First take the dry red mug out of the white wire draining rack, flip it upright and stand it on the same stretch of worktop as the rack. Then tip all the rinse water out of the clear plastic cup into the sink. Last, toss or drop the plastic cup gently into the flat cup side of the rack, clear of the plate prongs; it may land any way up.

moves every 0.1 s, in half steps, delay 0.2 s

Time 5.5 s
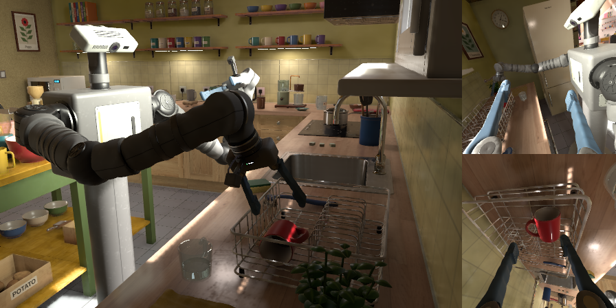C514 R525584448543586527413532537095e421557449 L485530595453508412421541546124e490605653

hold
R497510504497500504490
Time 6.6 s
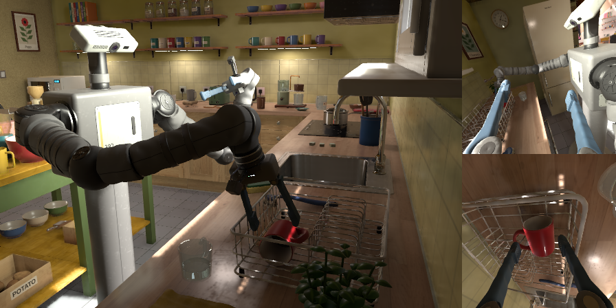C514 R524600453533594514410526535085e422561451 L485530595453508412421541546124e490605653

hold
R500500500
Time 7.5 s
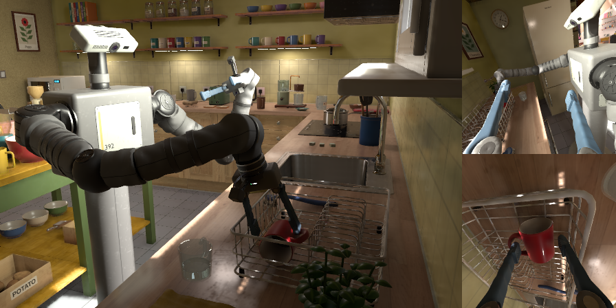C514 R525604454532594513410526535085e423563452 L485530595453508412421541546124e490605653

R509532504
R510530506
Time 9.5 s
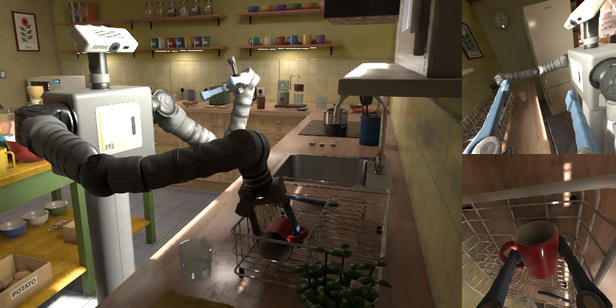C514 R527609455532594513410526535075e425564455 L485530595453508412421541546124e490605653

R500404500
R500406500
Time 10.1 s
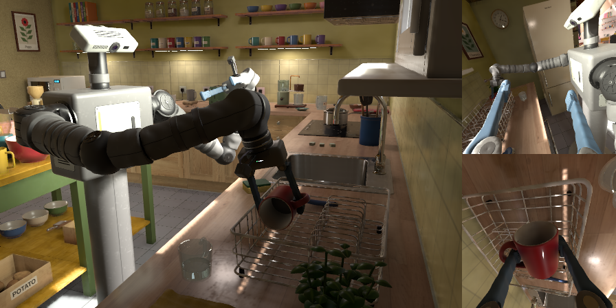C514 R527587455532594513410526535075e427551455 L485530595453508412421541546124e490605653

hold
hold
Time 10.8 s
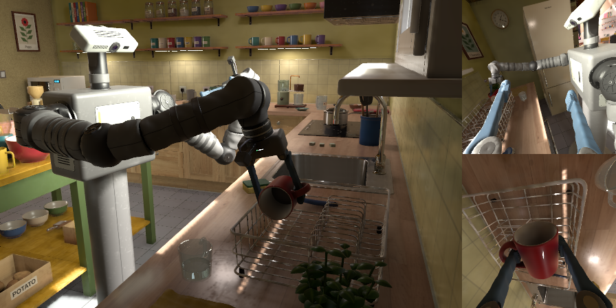C514 R527583455533594513410527534075e427548454 L485530595453508412421541546124e490605653

R486462521479476481500e469516471
R483464524476472481500
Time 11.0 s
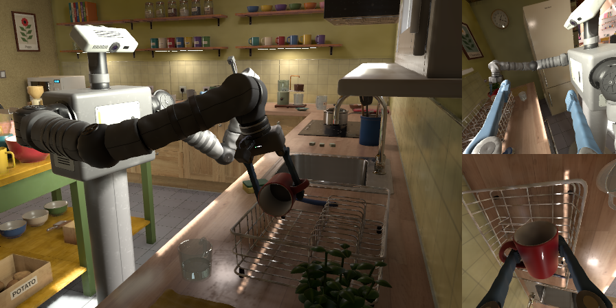C514 R527581456535593511409531528075e424548452 L485530595453508412421541546124e490605653

R481474528476470479500
R481480528476470479500
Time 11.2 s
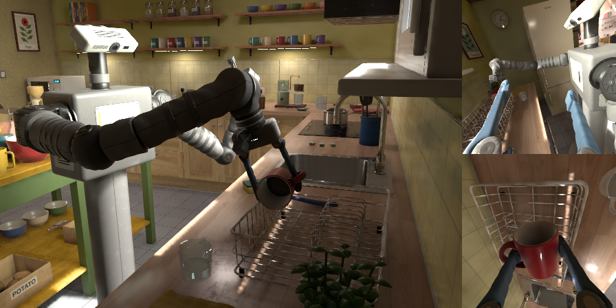C514 R525577459541591506410540516075e422550449 L485530595453508412421541546124e490605653

R478488532476470479500
R479494533476468479500
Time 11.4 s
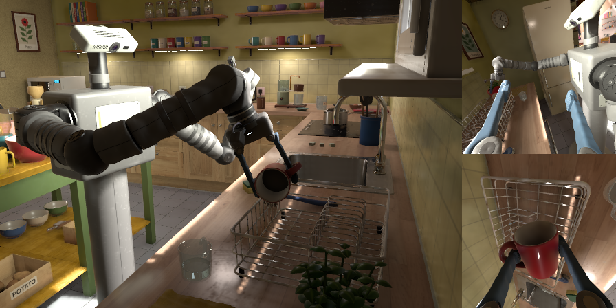C514 R524575461545589504411545507075e418552446 L485530595453508412421541546124e490605653

R479496533473468478500
R478500532473468478500
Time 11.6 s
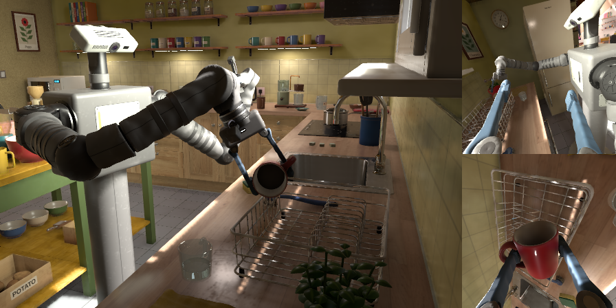C514 R521574464553585501415552491075e415555444 L485530595453508412421541546124e490605653

R479500533475470477500
R479500533476470479500
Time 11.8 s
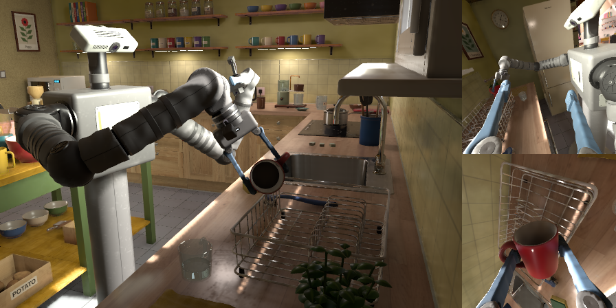C514 R520574466557582499419556482075e411558441 L485530595453508412421541546124e490605653

R479498533476470479500
R479498533474468480500
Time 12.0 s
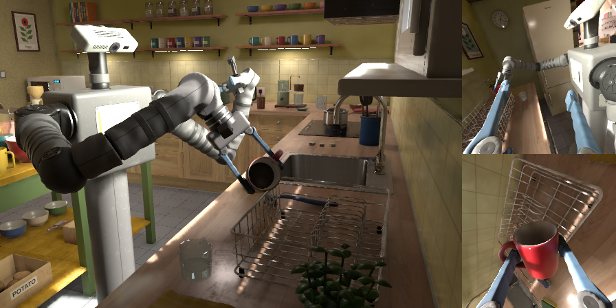C514 R518574470564577498427560467075e408560440 L485530595453508412421541546124e490605653

R477498534474468480500
R477500534476468479500
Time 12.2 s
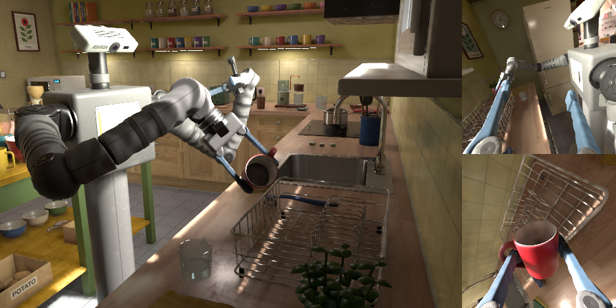C514 R516574472568573498433561458075e404563438 L485530595453508412421541546124e490605653

R477500534476470479500
R479500533475470477500
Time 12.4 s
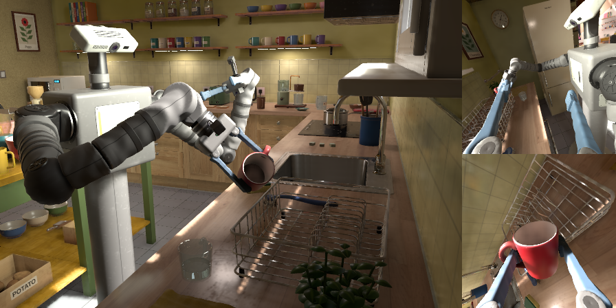C514 R514574476574567500444561444075e401565437 L485530595453508412421541546124e490605653

R477498534475470477500
R478498536475468477500
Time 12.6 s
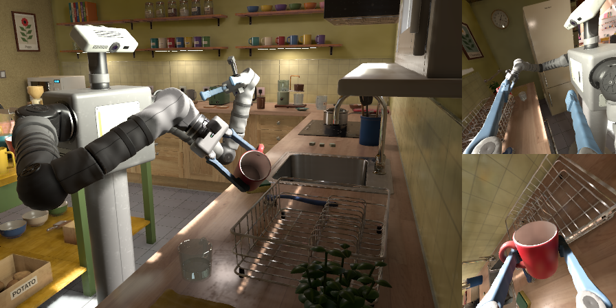C514 R512574479578562502454560434075e398568435 L485530595453508412421541546124e490605653

R477498534473468478500
R478498536474468480500
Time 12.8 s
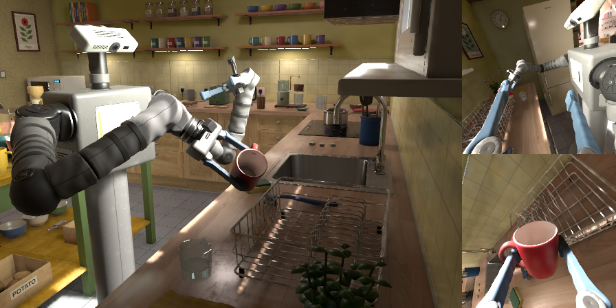C514 R510574482582557504465557426075e394570434 L485530595453508412421541546124e490605653

R477498534474470480500
R477500534476470479500
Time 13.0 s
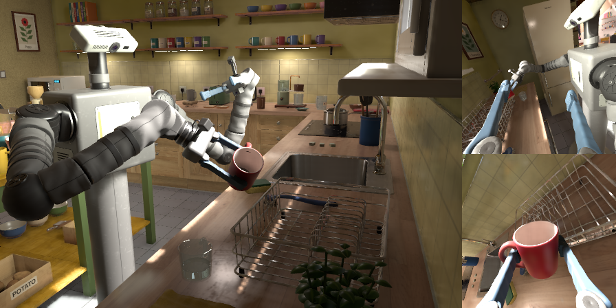C514 R508574485585553507474553420075e391572434 L485530595453508412421541546124e490605653

R477500534475470477500
R476502537475468477500
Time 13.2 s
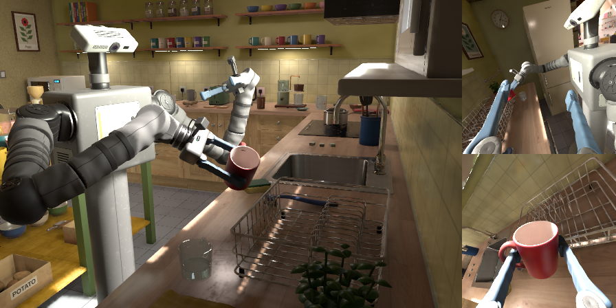C514 R506574488587548511485548413075e387574433 L485530595453508412421541546124e490605653

R476506537473468478500
R475516535474468480500
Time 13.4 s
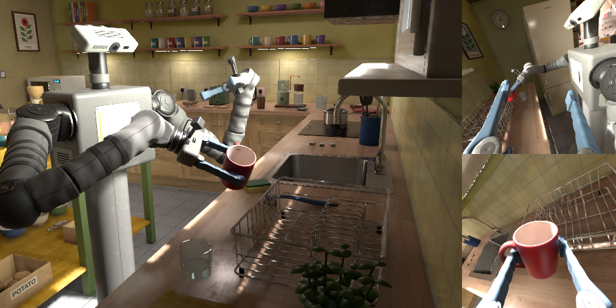C514 R504574491589543516496541409075e384576433 L485530595453508412421541546124e490605653

R477532534476470479500
R479552533475470477500
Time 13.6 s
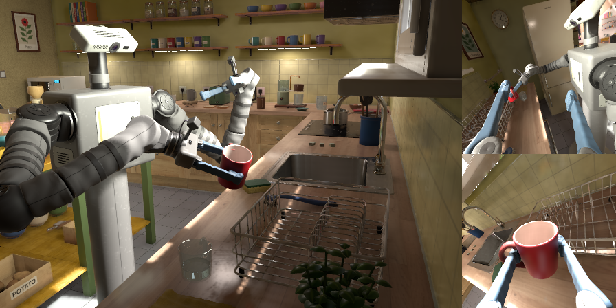C514 R502575495590537523511531405075e380577432 L485530595453508412421541546124e490605653

R480580531475470477500e450536503
R482602525476470479500
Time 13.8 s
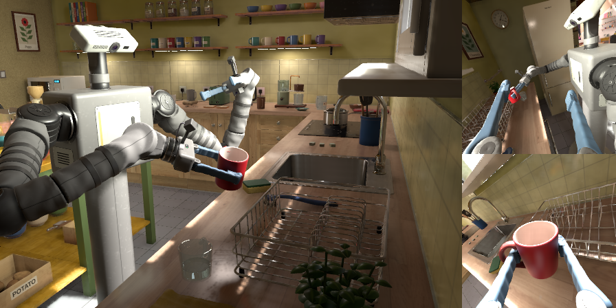C514 R500578497590534527519525405075e376580432 L485530595453508412421541546124e490605653

R485610519480474483500
R489602514484478486500
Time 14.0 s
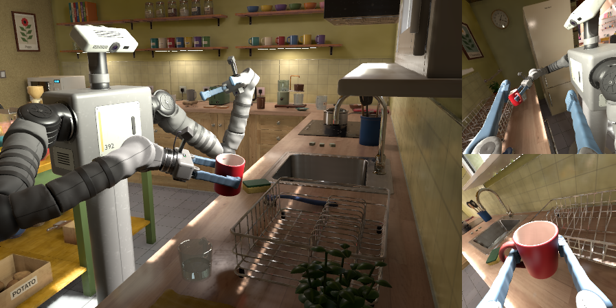C514 R498588501589529534532513406075e372584433 L485530595453508412421541546124e490605653

R493582508486484489500
R496560505489490492500e487522509
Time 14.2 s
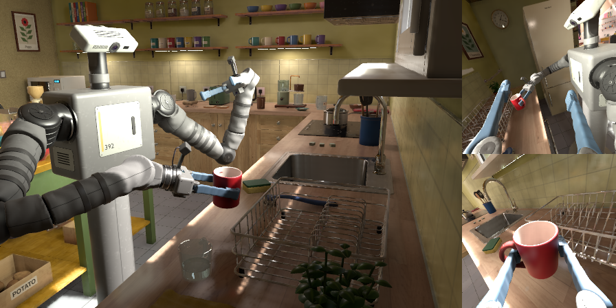C514 R497595502588527538538508408075e368587434 L485530595453508412421541546124e490605653

R499534503e493516508
R499512503e498510505
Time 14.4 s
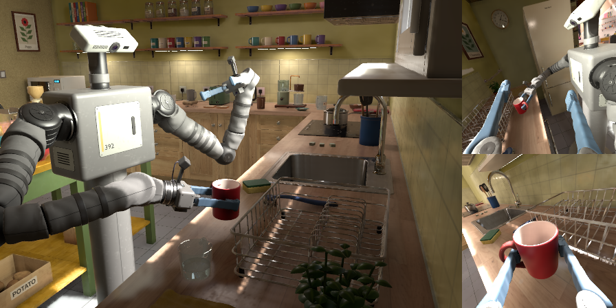C514 R497604502587526541543501410075e367589435 L485530595453508412421541546124e490605653

Re500502500
hold
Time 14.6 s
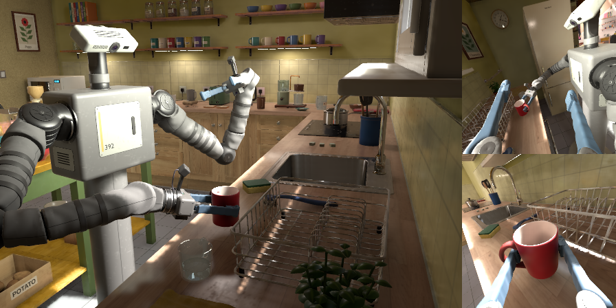C514 R497606503587526542543500410075e367590435 L485530595453508412421541546124e490605653

hold
R500512500
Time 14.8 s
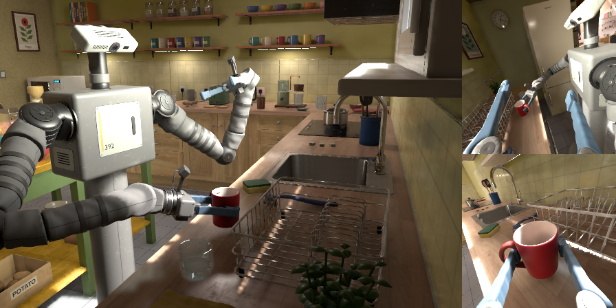C514 R497606503587526542543500410075e367590435 L485530595453508412421541546124e490605653

R500524500
R500532500
